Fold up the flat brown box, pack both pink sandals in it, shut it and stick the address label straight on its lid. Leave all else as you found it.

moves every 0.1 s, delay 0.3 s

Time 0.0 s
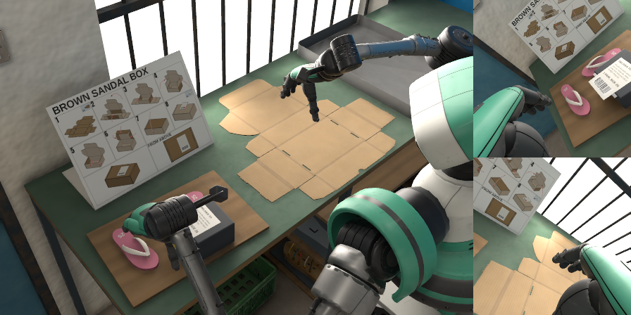C543 R541691499500600500443500582096t515488623i521606624m504606625r487607622l472604602e632662514 L465701401500600501556501417096t515512623i521394624m504394625r487393622l472396602e514711333

hold
R501496500 L501496500e498502504
R501488499e502487497 L501488499e496501511
R501478499e504476494 L501479499e495496515
R501473498e504471493 L501474499e495489514
R501476499e504473494 L501476499500500500500e495487513
R500481501e503477495 L500480500e497489512
R499489502e502485497 L499488502e498494512
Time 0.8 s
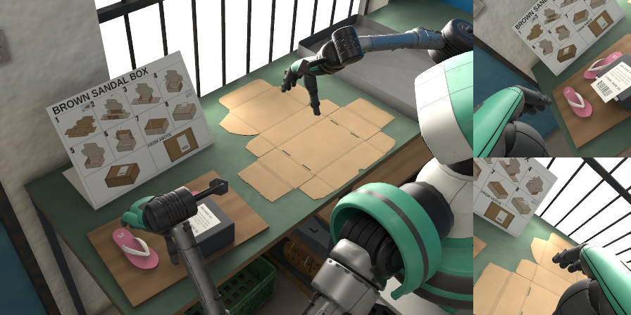C543 R542685499500600501443499582096t515488623i521606624m504606625r487607622l472604602e633657513 L465695401500600501556501417096t515512623i521394624m504394625r487393622l472396602e513710337

R499498502 L499497502e499500510
Le499503506
hold
hold
hold
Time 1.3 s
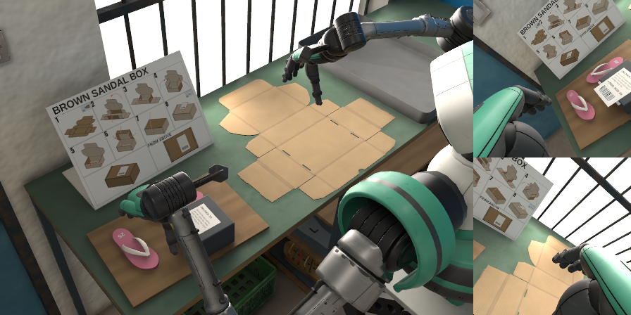C543 R541679499500600500442500582096t515488623i521606624m504606625r487607622l472604602e634648511 L465689401500600501556501417096t515512623i521394624m504394625r487393622l472396602e511707343

B502497504
R500499500 L500499500 B507487516
B513476531
L502498505499500500500 B516471539
B514476532
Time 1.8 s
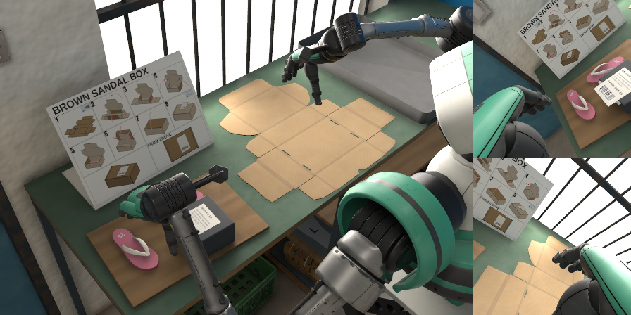C543 R540679499500600501441499581096t515488623i521606624m504606625r487607622l472604602e634648513 L465689400500600501558501418096t515512623i521394624m504394625r487393622l472396602e513706344

B507487516
hold
hold
hold
hold
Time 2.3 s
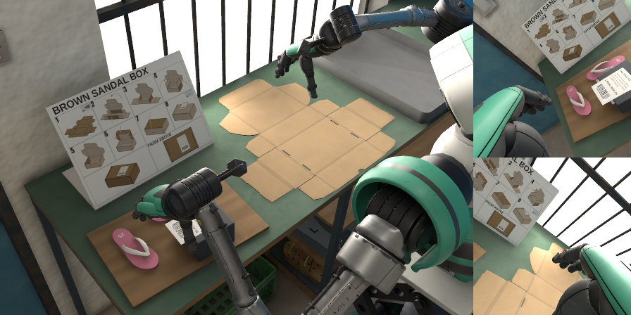C543 R538680506500600500435500576096t515488623i521606624m504606625r487607622l472604602e629648524 L472688401500600500564500423096t515512623i521394624m504394625r487393622l472396602e523706345

hold
R501500503
hold
hold
L500500498
